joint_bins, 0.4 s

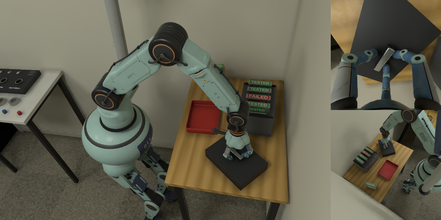R joints -3 37 104 -1 32 -53, 486 22 865, 1 0 -100, 56 83 1, 39, tips 0 -31 146, 21 14 145, -22 14 146. Torso joints 297. Base. Camera 586 -631 1862, -35 59 -73, 92 36 -16

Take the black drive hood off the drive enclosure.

128 126 128 128 130 128 76 128 132 128 128 128 128 128 127 128 128 128 128 128
